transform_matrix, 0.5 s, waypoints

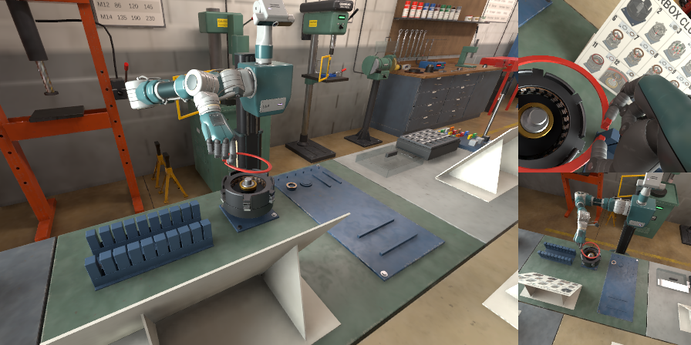R 459 -374 196, 0 0 -100, 100 -1 0, 15, tips 18 26 108, 17 66 108, 6 45 63, -10 43 56, -22 42 51. Base. Camera 1060 -623 524, -75 45 -49, 51 86 2
matrix: 0.012 1.000 0.004 0.459 1.000 -0.012 0.000 -0.374 0.000 0.004 -1.000 0.196; gripper: 0.015; thumb: 0.018 0.026 0.108; index: 0.017 0.066 0.108; middle: 0.006 0.045 0.063; ring: -0.010 0.043 0.056; little: -0.022 0.042 0.051
base: 0.000 0.000 0.000

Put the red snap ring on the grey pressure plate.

matrix: 0.004 1.000 0.003 0.464 1.000 -0.004 0.000 -0.380 0.000 0.003 -1.000 0.167; gripper: 0.000; thumb: 0.020 0.052 0.093; index: 0.023 0.041 0.091; middle: 0.007 0.045 0.063; ring: -0.010 0.044 0.056; little: -0.021 0.041 0.051
